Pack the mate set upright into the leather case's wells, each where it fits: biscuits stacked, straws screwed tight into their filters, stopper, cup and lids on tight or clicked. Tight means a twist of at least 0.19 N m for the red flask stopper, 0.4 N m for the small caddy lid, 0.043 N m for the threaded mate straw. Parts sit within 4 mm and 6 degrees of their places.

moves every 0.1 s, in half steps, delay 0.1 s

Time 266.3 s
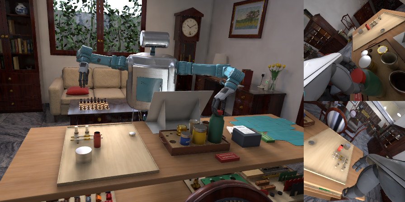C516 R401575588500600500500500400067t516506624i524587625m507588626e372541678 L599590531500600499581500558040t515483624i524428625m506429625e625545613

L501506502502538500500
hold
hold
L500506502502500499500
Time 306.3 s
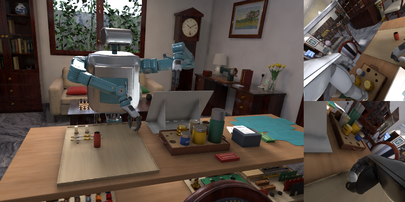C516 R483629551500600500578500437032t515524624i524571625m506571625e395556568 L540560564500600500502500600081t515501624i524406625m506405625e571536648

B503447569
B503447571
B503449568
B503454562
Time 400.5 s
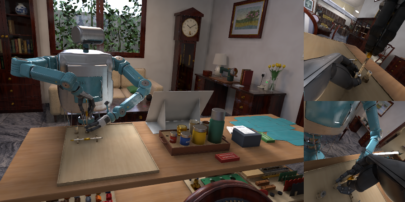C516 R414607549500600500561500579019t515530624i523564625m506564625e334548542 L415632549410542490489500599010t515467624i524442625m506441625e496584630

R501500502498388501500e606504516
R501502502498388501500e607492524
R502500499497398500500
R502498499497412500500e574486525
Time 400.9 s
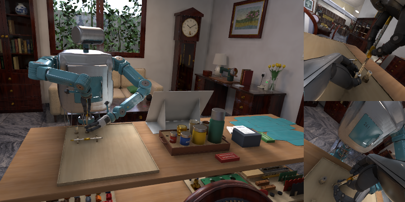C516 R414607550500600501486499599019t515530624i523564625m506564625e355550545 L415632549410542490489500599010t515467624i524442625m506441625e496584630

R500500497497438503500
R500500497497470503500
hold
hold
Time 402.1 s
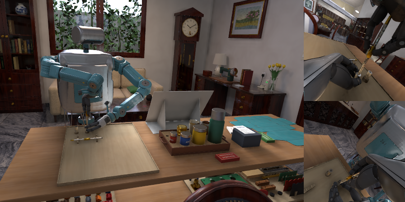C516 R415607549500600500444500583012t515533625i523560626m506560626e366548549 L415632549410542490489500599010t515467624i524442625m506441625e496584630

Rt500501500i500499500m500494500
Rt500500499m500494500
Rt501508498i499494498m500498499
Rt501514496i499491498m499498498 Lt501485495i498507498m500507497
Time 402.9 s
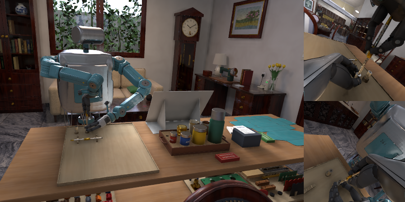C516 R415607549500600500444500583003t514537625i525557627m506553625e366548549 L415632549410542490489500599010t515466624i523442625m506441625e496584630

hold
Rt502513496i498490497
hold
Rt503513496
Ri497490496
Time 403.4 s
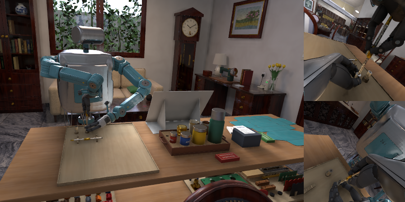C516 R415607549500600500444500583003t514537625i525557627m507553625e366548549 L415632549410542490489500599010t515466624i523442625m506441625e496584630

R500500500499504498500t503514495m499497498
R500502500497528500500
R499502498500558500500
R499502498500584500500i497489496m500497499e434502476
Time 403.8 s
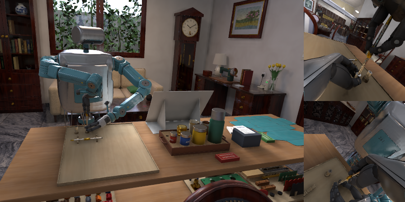C516 R415607550500600499456501590002t514538624i525557626m506553624e364548548 L415632549410542490489500599010t515466624i523442625m506441625e496584630

R499502498500600500500t504515495
R497502500500608500500e396494477
R497502500502612499500
R496502498502612499500t505515495i497488496e392482490
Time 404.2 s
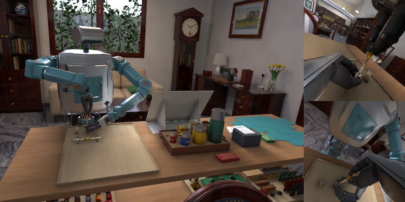C516 R415607549499600499525501597002t514538624i524557626m506553625e348548543 L415632549410542490489500599010t514466624i523442625m506441625e496584630

R497502500500610497500
R497502500500604497500
R497502500502598499500e441450510
R498502501500582500500e472430513
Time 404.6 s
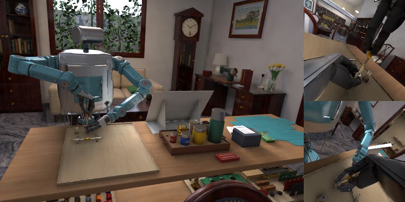C516 R414607549499600500586501552002t514538624i525556627m506553625e328543542 L415632549410542490489500599010t514466624i523442625m506441625e496584630

R498502501500566500500e493424516
R498502501500556500500 Le498502501
R497502500500552500500
R497502503500552500500e509464511
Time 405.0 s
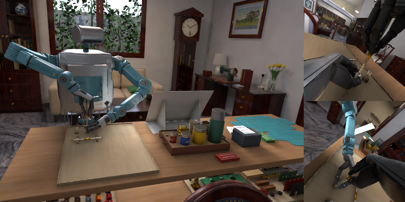C516 R414607549499600500600501507002t514538624i525556627m506553625e326528545 L415632549410542490489500599010t514466624i523442625m506441625e495584630

R500502503500554500500e492514496
R500502500500560500500e486550486
R500502497500562500500e492554484
R500502497500574500500
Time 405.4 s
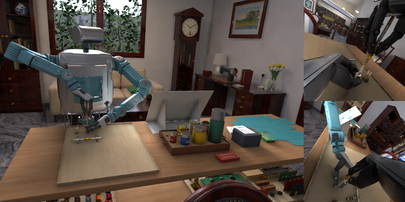C516 R414607550499600501595501468002t514538624i525556627m506553625e325528546 L415632549410542490489500599010t514466624i523442625m506441625e496584630

R500502497500594500500
R502502499500608500500e580512494
R500502500498614501500t506515495i497487495
R500502500498614501500e609506507
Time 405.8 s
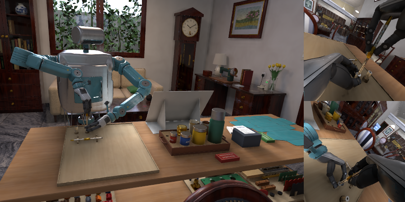C516 R414607549501600501546501411002t514538624i525556627m506553625e338534544 L415632549410542490489500599010t514466624i523442625m506441625e496585630

R500502500498612501500e608500515
R500502500500612503500
R500502503500614503500e589520520
R500502503500614503500e577522522
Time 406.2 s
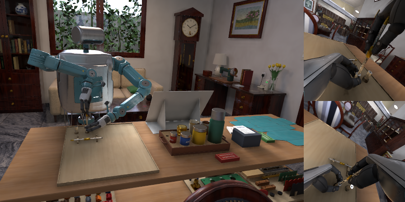C516 R414607549502600500478501402001t514538624i525556626m506552624e354534546 L415632549410542490489500599010t514466624i523442625m506441625e496585630

R500502503503612503500e568504527
R500502503503602503500e561488530
R500502503501586502500m500499499e548482528
R500502503501558502500t503507498i498494498m500499500e528486518
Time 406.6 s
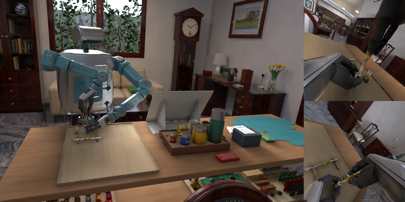C516 R414607549501600500417500444001t514538624i525556626m506552624e368535551 L415632549410542490489500599010t514466624i523442625m506441625e496584630

R500502500501528502500t500499500i500501500m500500501
R500502500m500501500
Rt500498500i500501500m500502500
Rt500498500i500502500m500503500
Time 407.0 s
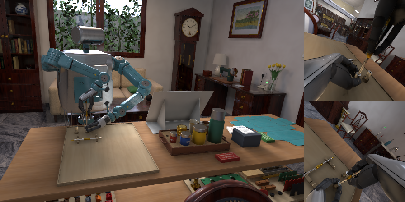C516 R414607549500600499408500461004t514536625i526558627m506553625e372534554 L415632549410542490489500599010t514466624i523442625m506441625e496584630

Rt500497500i500503500m500504500
Rt501493500i499509499m500510500
Rt501494500i499506499
Rt501497500i499503499
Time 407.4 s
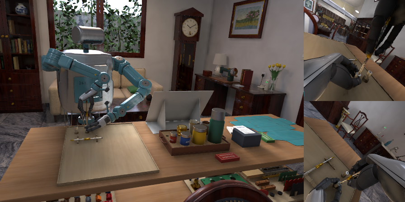C516 R414607550500600500408500460016t514531625i525563626m506560625e372534554 L415632549410542490489500599010t514466624i523442625m506441625e496585630

Rt501500500
hold
R500498500
R500498500500482500500
R500498500500454500500
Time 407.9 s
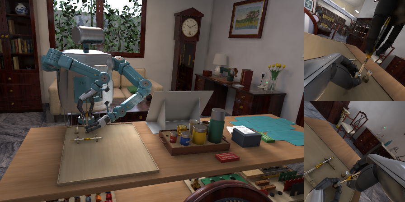C516 R414607550500600500409500459020t515529625i524564625m506564625e372534554 L415632549410542490489500599010t514466624i523442625m506441625e496585630

R500500500500428500500
R500500500502408499500e464468491
R500500500502396499500
R498500501500392500500e435482478
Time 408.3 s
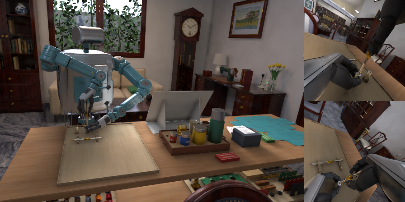C516 R414607549500600501444501417020t515529625i524564625m506564625e367530552 L415632549410542490489500599010t514466624i523442625m506441625e496584630

R498500501500394500500
R499500498502394499500 Lt502486495i499508497
R499500498500394497500
R499500498499392498500
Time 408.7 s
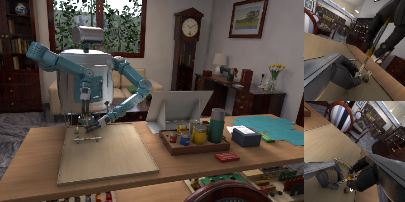C516 R414607550500600501518501402020t515529625i524564625m506564625e352526548 L415632549410542490489500599010t515466624i524442625m506441625e496584630

R500500500500392500500e403500492
R499500498501394502500
R499500498502402499500e433488506
R500500497502416499500
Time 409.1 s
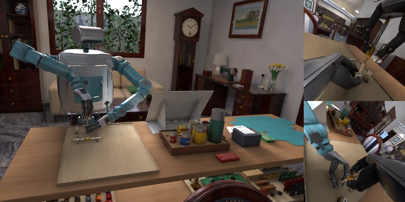C516 R414607550499600500581501442020t515529625i524564625m506564625e333526546 L415632549410542490489500599010t515466624i524442625m506441625e496584630

R500500497502426499500
R500500497502436499500
R502498496502446499500e507486505
R505498496499454498500e487528490
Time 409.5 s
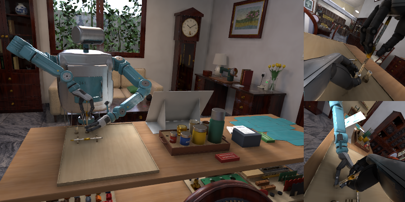C516 R413607550499600500599501489020t515529625i524564625m506564625e329521548 L415632549410542490489500599010t515466624i524442625m506441625e496585630

R502500499500454500500e472568479
R497502500500452500500e471586477 Le500500500
R500500500500438500500e485604479
R499500498500420500500
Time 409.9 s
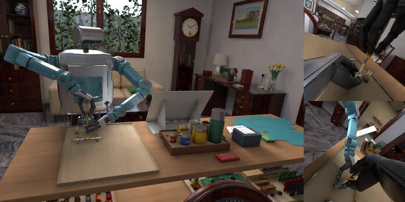C516 R414607549499600500596501529020t515529625i524564625m506564625e324537544 L415632549410542490489500599010t515466624i524442625m506441625e496584630

R499502498500406500500
R502500499500398500500
R501500502500394500500
R501500502500392500500e601520503
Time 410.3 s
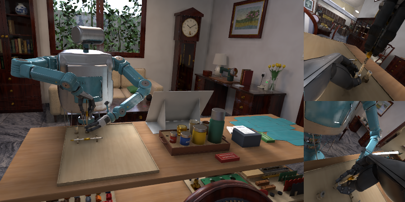C516 R414607549499600500562500578020t515529625i524564625m506564625e331547542 L415632549410542490489500599010t515466624i524442625m506441625e496584630

R502502499499390498500
R502502499497390500500e608496518
R501502502497400503500
R502500499497414503500e579486524
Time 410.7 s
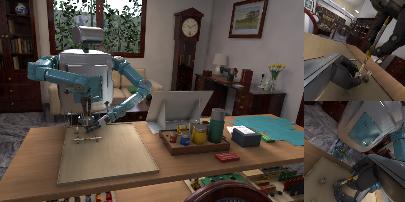C516 R414607549501600501490499599020t515529625i524564625m506564625e351551544 L415632549410542490489500599010t515466624i524442625m506441625e496584630

R500500497497440503500
R500498497496470501500
hold
hold
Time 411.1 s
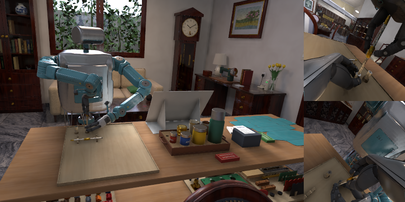C516 R414607549500600500456500590020t515529625i524564625m506564625e362549547 L415632549410542490489500599010t515466624i524442625m506441625e496585630

hold
hold
Lt502482494i498509497m500509496
Lt503481493i498510496m500510495
hold
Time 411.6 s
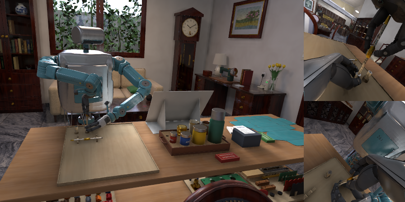C516 R414607549500600499456501590020t515529625i524564625m506564625e362549547 L415632549410542490489500599010t515466624i524442625m506441625e496585630

hold
R504500499
R508502501t500504500i499497500m501498501
R508502501t500506500i499495500m501496501
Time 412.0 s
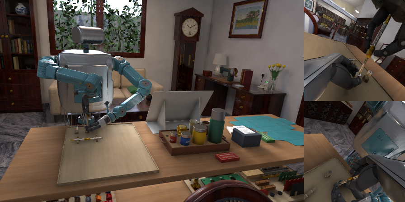C516 R414607549500600499456501590020t515529625i524564625m506564625e363549547 L415632549410542490489500599010t515466624i524442625m507441625e496585630

Rt500506500i500495500m500496500
Rt500506500i500495500m500494500
Rt500505500i500495500m500494500
Rt500500499i500499500m500495500
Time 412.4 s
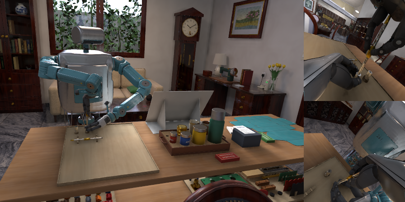C516 R415607549500600499456501590009t515535625i524559626m506559625e364549548 L415632549410542490489500599010t515466624i524442625m507441625e496585630

Rt500500499m500494499
Rt500506498i499496499m500498499
Rt501512497i499494498m500498498
Rt501514496i499493498m499498498
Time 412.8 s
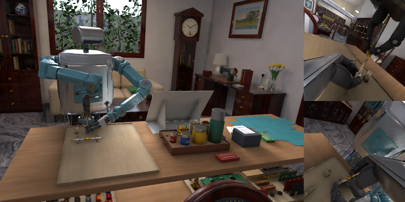C516 R415607549500600499456501590006t515535625i524558626m507554626e364549548 L415632549410542490489500599010t515466624i524442625m507441625e496585630

Rm499497498
Rt501511497
hold
Ri498492497m500497499
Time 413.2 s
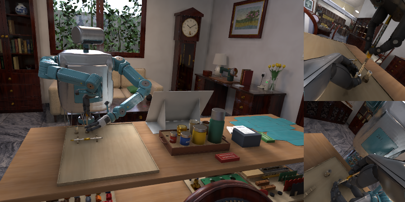C516 R415607549500600499456501590003t515538624i525558626m506555625e364549548 L415632549410542490489500599010t515466624i524442625m507441625e496585630

Rt501511497i498491497
hold
Rt502512496
hold
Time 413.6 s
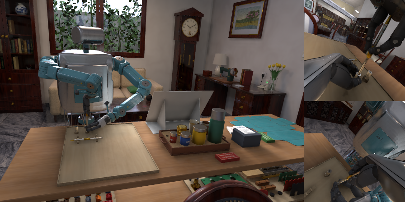C516 R415607549500600499456501590003t515538625i525558626m506554625e364549548 L415632549410542490489500599010t515466624i524442625m507441625e496585630

R500500500500504500500
R497500500500530500500t502512496i497490497m500497499
R497500500500560500500
R496502498502588499500i497490496e426498475
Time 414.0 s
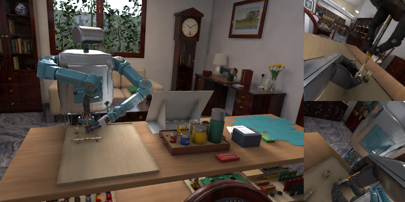C516 R415607549500600499469501595003t514539624i524558626m506554625e362549547 L415632549410542490489500599010t515466624i524442625m507441625e496585630

R496502498502604499500t503513495m500496498
R497500500500614500500t503514495i498489496
R497502500500616500500e387486489
R497500500502616499500
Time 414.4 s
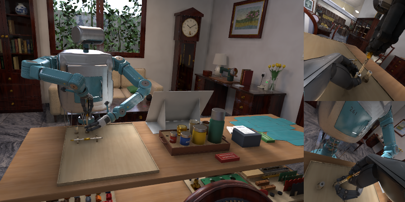C516 R415607549499600499541501591002t514539624i524558626m506554625e344549543 L415632549410542490489500599010t515466624i524442625m507441625e496584630

R497500500500612497500e409458505
R497500500500598497500e438444509
R498500501500582497500
R498502501500574500500e490424516 Le499502498
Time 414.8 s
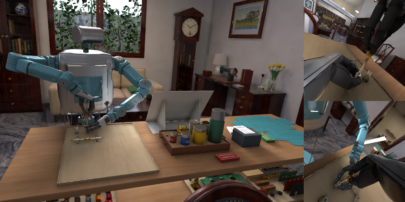C516 R414607549499600500592501538002t514539624i525558626m506554625e326540543 L415632549410542490489500599010t515466624i524442625m507441625e496584630

R497502503500566500500
R497500503502558499500t505514495e509446514
R497502503502554499500e498488504
R498502501502556499500e489528493
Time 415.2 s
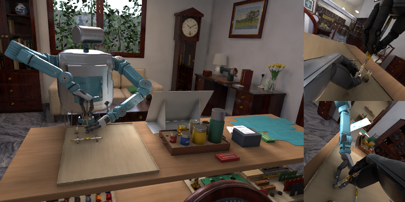C516 R414607549499600500600501494002t514539624i525558626m506554625e326526546 L415632549410542490489500599010t515466624i524442625m507441625e496584630

R500502500500570500500e491558486 Le502500499
R500502497500592500500
R500500497500608500500
R502500499500614500500
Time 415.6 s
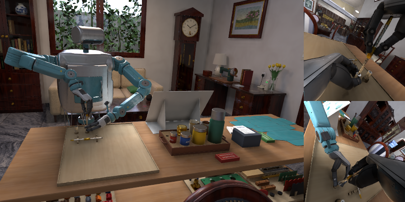C516 R413607549500600501582501443002t514539624i525558626m506553624e325534544 L415632549410542490489500599010t515466624i524442625m507441625e496584630

R500500500498616501500e601512497
R500502500498616501500i497488495m500498499e616502509
R501500502498616501500e615498517
R501500502500616503500
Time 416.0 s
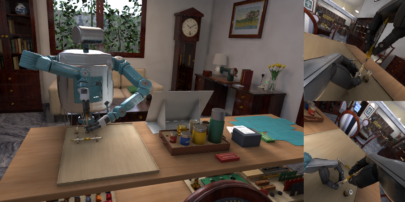C516 R414607549501600501515501401002t514539624i525558626m506554624e344537544 L415632549410542490489500599010t515466624i524442625m507441625e496584630

R500502503500616503500e590522522
R498502501500616503500e584498530
R500500503500608503500e571478533
R501500502501592502500e557474531
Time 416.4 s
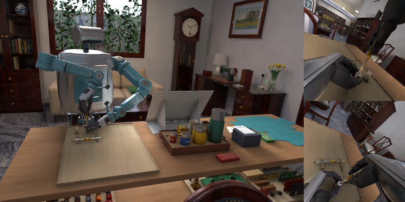C516 R414607549501600500437500422002t514539624i525558626m506554625e362538548 L415632549410542490489500599010t515466624i524442625m507441625e496584630

R501500502500564500500t503507498i498494498m500498499e537478524
R500500500500530500500t501500500i500501500m500499500
Rt501499500i500502500m500500499
Rt502498500i500502500m500501500
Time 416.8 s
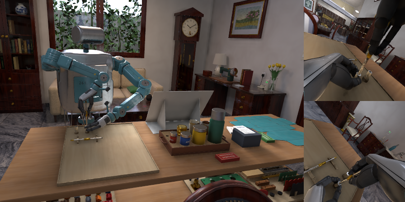C516 R414607550500600500413500451004t512538624i525558626m507555625e370534553 L415632549410542490489500599010t515466624i524442625m507441625e496584630

R500500500500500500500t502498500i500502500m500502500
Rt501497500i500503500m500503500
Rt501493500i499506500m500507500
Rt501494500i499503500
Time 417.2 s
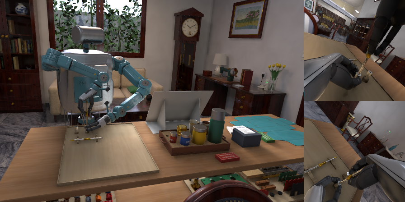C516 R414607550500600500413500451010t513535624i525562626m506558624e370534553 L415632549410542490489500599010t516466624i524442625m507441625e496584630

Rm500505501
Rt501499500
hold
R500500497
R500500497500486500500
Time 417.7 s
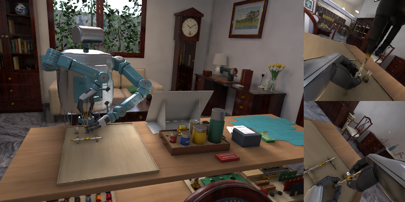C516 R414607550500600500413500451019t515530624i524564626m507564625e370534553 L415632549410542490489500599010t516466624i524442625m507441625e496584630

R500500500500462500500
R498498501500438500500
R500498500500420500500
R500500500500408500500e459472487
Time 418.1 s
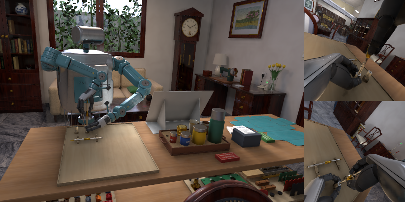C516 R414607549500600500433500426019t515530624i524564626m507564625e368532552 L415632549410542490489500599010t516466624i524442625m507441625e496584630

R500500500500404500500
R498500501500404500500e440472487
R500500500502406499500
R498500501502412499500
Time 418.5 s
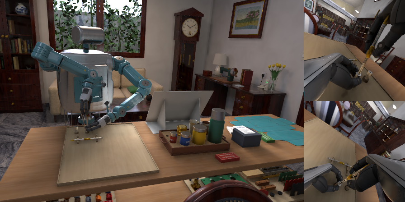C516 R414607549500600500504500400019t515530624i524564626m506564625e354525549 L415632549410542490489500599010t516466624i524442625m507441625e496584630

R498500501500426500500e433492488
R499500498500448500500
R502498499500476500500
hold
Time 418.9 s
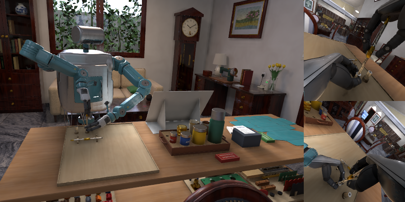C516 R414607549500600500541500409019t515530624i524564626m507564625e345524547 L415632549410542490489500599010t516466624i524442625m507441625e496584630

hold
hold
hold
R502500499
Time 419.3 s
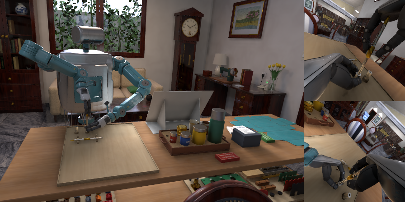C516 R414607549500600500541500409019t515530624i524564626m507564625e344524547 L415632549410542490489500599010t516466624i524442625m507441625e496584630

R506500498t500503500i499496500m500497500 Li499509497m498510496
Rt500505500i499494500m500495500
Ri500494500m500495500
Rt500504500i500494500m500495500
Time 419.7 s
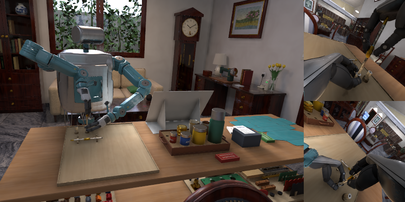C516 R415607549500600500541500409012t515533624i524560626m507560626e344525547 L415632549410542490489500599010t516466624i525442625m506441625e496584630

Rt500504500i500494500m500494500
Rt500502500i500493499m500499499
Rt500503499i500498499m500498499
Rt501509497i499497498m499496498
